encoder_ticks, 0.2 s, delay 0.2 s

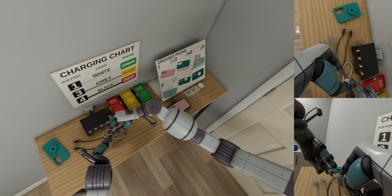R joints 47 5 -29 72 85 -53 -40, 757 184 121, -5 71 -71, 52 62 58, 0, tips 22 44 153, 25 69 156, 9 54 83. L joints 37 44 -28 108 46 -71 142, 729 229 127, 53 -73 -42, -16 -58 80, 12, tips 21 -36 153, 23 -81 155, 9 -54 93. Torso joints 549. Base. Camera 481 244 926, 36 -36 -86, -58 -81 9
2586,2102,1720,2867,3014,1443,1591,0,22,44,153,25,69,156,9,54,83,2465,2550,1729,3275,2576,1237,3659,12,21,-36,153,23,-81,155,9,-54,93,549,0,0,2048

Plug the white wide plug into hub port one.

2586,2102,1720,2867,3014,1443,1591,0,23,48,152,25,64,154,9,54,82,2466,2522,1707,3270,2511,1250,3695,12,21,-36,153,23,-81,155,9,-54,93,549,0,0,2048
